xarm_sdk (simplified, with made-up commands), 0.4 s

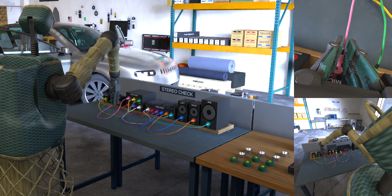R 865 66 67, 0 -1 -100, 19 98 -1, 11. Camera -1292 -1556 711, 83 51 -22, 53 -85 1
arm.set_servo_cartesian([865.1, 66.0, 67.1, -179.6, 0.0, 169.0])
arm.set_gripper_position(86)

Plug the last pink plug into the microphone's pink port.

arm.set_servo_cartesian([874.3, 63.9, 66.5, -179.7, 0.0, 169.0])
arm.set_gripper_position(0)
